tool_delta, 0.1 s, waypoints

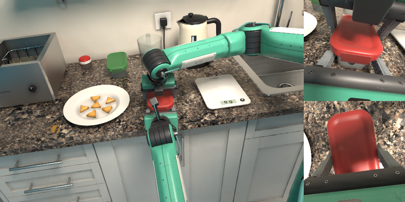R -21 563 785, 0 90 43, 100 0 1, 97. L -21 593 740, 0 26 97, 100 0 0, 78. Camera 1535, -5 60 80, 100 9 0

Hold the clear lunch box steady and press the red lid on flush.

R499500506500499500490 L501500501500500500493
